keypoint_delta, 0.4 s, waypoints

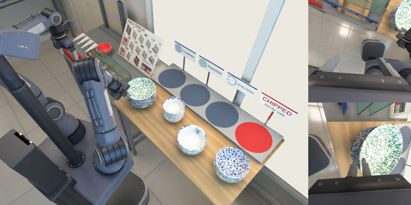R -209 964 838, 32 91 28, 68 -42 60, 12. L -492 701 906, 0 100 0, 83 0 -56, 110. Base. Camera 1084, -4 78 63, 100 5 0

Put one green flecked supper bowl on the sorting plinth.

R500501501509495507492506492 L500500500500500500500500500 B500500500
